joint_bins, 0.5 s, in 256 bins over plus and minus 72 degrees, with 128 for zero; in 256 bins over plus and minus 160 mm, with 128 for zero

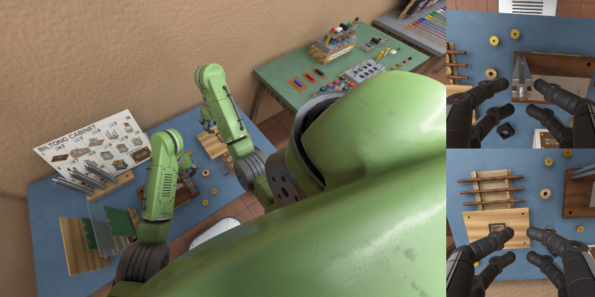R joints 7 -16 70 64 107 163 13, 474 -250 1057, 0 0 -100, 7 100 0, 15, tips 18 -16 147, 18 15 146, -18 15 146, -18 -15 146. L joints -38 -19 63 65 127 139 76, 384 -42 984, -1 0 -100, -1 100 0, 31, tips 18 24 146, 18 -23 146, -18 -15 144, -18 16 144. Torso joints 846. Base. Camera 87 -37 1674, 39 -26 -88, -56 -83 0

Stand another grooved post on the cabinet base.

128 128 128 128 128 128 128 30 128 128 128 128 128 128 128 128 128 128 128 128 128 127 134 126 123 134 123 69 128 127 128 128 128 128 128 126 128 128 130 128 128 128 128 128
